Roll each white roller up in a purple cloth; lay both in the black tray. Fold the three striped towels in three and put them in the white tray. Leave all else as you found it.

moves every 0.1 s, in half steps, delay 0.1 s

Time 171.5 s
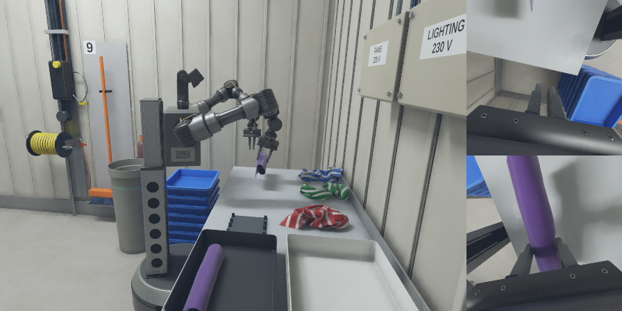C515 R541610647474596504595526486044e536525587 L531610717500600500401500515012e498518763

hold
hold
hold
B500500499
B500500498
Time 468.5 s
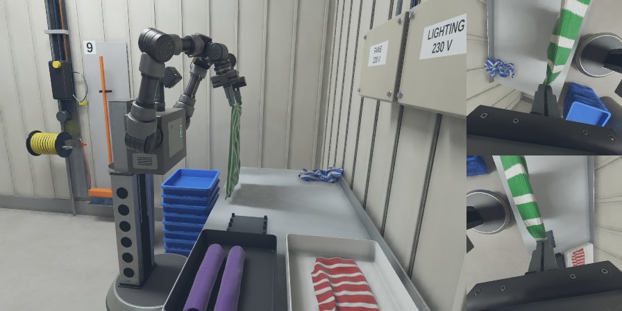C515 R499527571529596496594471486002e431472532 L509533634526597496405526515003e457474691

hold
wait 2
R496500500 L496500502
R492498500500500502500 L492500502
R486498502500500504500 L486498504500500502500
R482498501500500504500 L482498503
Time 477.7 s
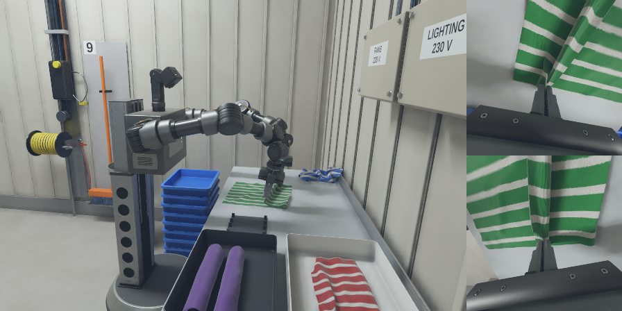C515 R539629563481598504597520485002e496538539 L563630625495600500401495515003e513544657

R532466491496500490500 L498496500
R536462489496500488500 L496496498
R536464489498500488500 L496494498
R530470491498500490500 L496496498
R520480495498500492500 L496498498
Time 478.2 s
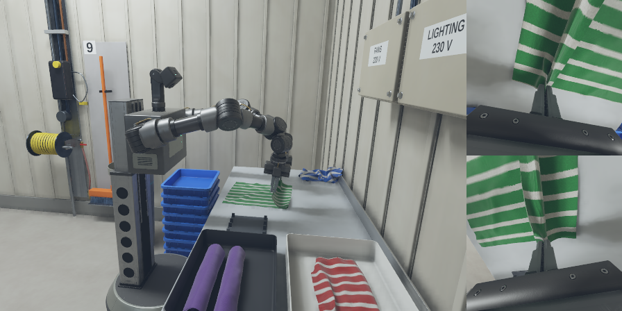C515 R547620561490599502598511485002e495534541 L562629624495600501401495515003e513543657

R506494498498500498500 L496500498500500502500
R496504500500500502500
R488516500502500506500 L496502500
R482522499502498508500 L496502500
R478528501502498508500 L496502500500500502500
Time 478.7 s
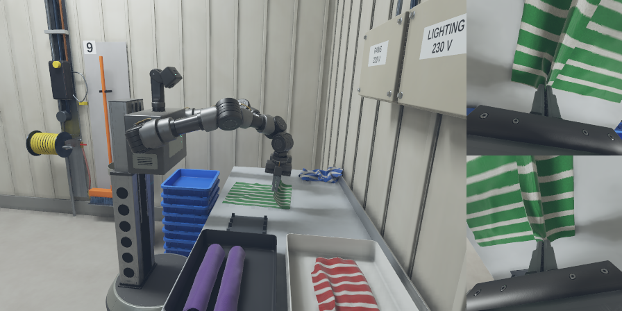C515 R546622561488599502598513485002e496535541 L561629624495600501401495515003e513543657

R476528503502500508500 L496502500
R478528503502500510500 L494502500
R480526501502500510500 L496502500
R484520501 L498502500
R488512502500500504500 L498502500500500502500
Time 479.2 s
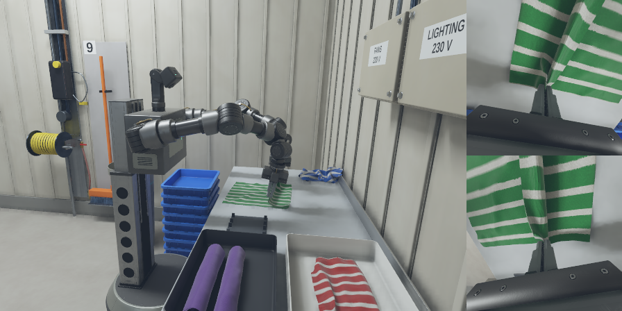C515 R541629562481598503597520486002e497539540 L561630624494600501401494515003e513543658

hold
hold
hold
R498500500500500500540 L500498502500500500540
R498500498500500500540 L500498500500500500540
R500500498500500500540 L500498500502500500540
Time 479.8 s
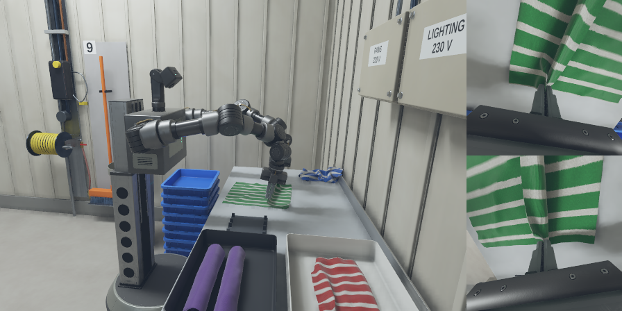C515 R540630562480598503597520486006e497540540 L560630624493600501401493515011e513543657

R500500500500500500540 L500500500502500500540
R500500502500500500539 L500500500500500500535
hold
hold
hold
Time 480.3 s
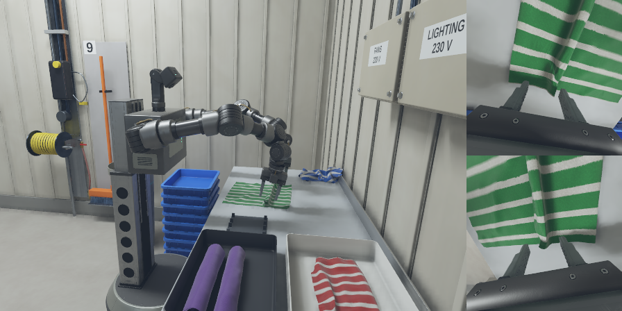C515 R540630562480598503597521486059e497540540 L560630624493600501401493515060e513543657

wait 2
R500498500
L500498500
R500496500 L500496500
R498490500 L498488500
R496480500500500498500 L496482502500500498500
R496470500498500494500 L494470502
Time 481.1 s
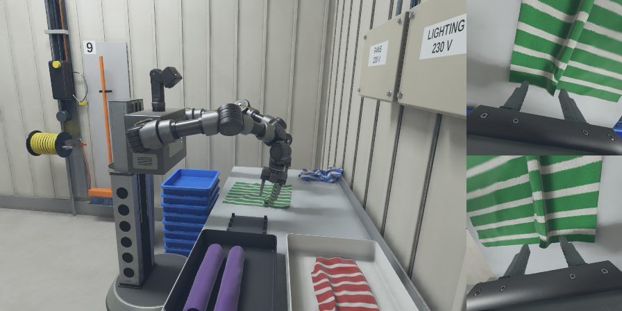C515 R540628562480598503597521486059e496538540 L560628624493600501401493515060e513541657

R494460502498500492500 L492462502500500498500
R492458504498500490500 L490458502500500496500
R490460502498500490500 L488460504
R490468502498500492500 L488466506498500498500
R490476502500500494500 L486478504498500498500
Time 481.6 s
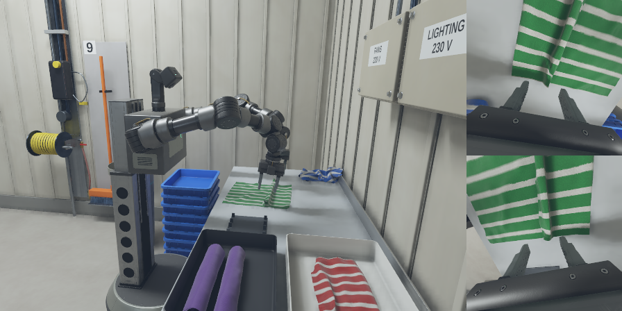C515 R538619562488599502598512485059e493530533 L558619625496600501401496515060e512534663

R486488504500500494500 L482490505
R480496503 L478498505
R472500505498500496500 L470500507500500498500
R466502507498500496500 L462500507
R460500509500500496500 L454500510
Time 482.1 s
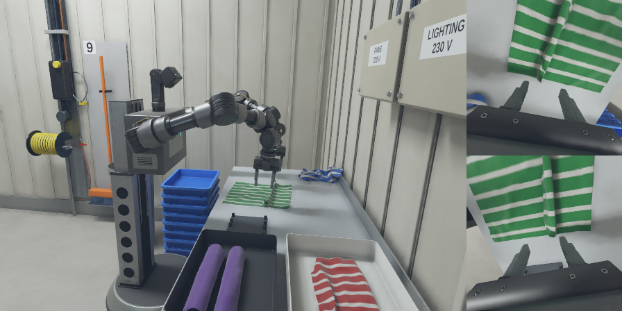C515 R533617563492600501599508485059e490527527 L552617626498600500401498515060e512531671

R454500508500500496500 L448500510
R450502508500500496500 L442502512500500500500e497486542
R448502510500500496500 L440502512500500498500
R446502510500500496500 L438502512
R444500510 L438500512
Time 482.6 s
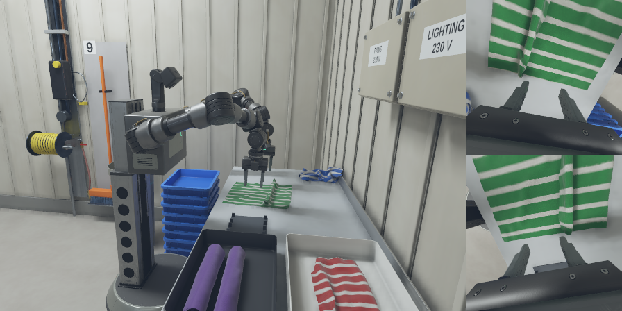C515 R521617565496600501599504485059e487526519 L538617628499600500401499515060e512528682

R446502510500500498500 L439502514
R450502508498500498500 L442502512500500500500
R452502508498500498500e492490492 L446502510
R456500508500500498500e492488494 L450500508
R462500507 L458502509
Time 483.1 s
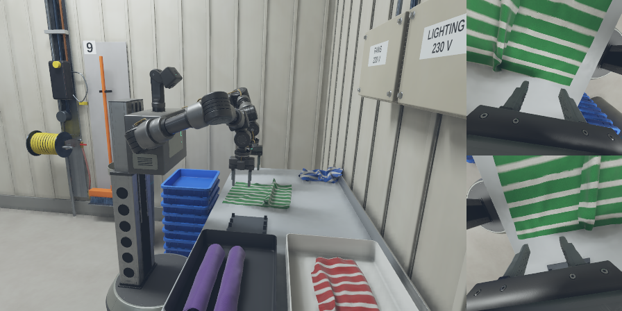C515 R508618567499600500599501485059e485525515 L523618631500600500401500515060e511527688

R468502505 L466502507500500500500
R478502503500500500500 L476502505
R486502502 L484500503
R494500502 L492500502
hold
